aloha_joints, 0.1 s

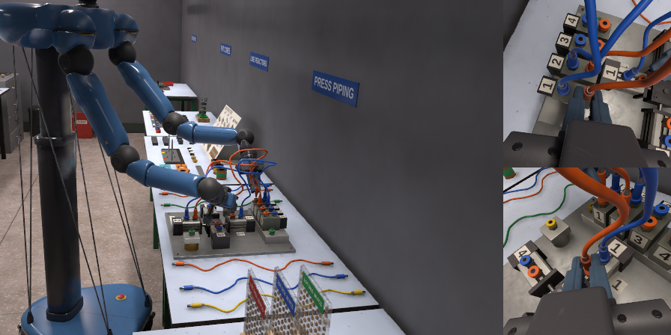R joints 14 25 62 57 -85 -90, 623 -156 910, 25 80 -55, 95 -30 0, 12. L joints -12 36 57 32 -68 -56, 699 -31 941, 30 -57 -77, -89 -46 -1, 12. Torso joints 737. Base. Camera 816 -1773 1559, -8 95 -29, 99 10 7
[-0.215, 0.637, 0.992, 0.553, -1.194, -0.976, 0.13, 0.239, 0.433, 1.085, 0.992, -1.484, -1.578, 0.13, 0.737, 0.000, 0.000, 0.000]

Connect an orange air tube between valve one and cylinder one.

[-0.213, 0.642, 0.977, 0.557, -1.187, -0.984, 0.00, 0.234, 0.437, 1.072, 0.993, -1.476, -1.581, 0.00, 0.737, 0.000, 0.000, 0.000]
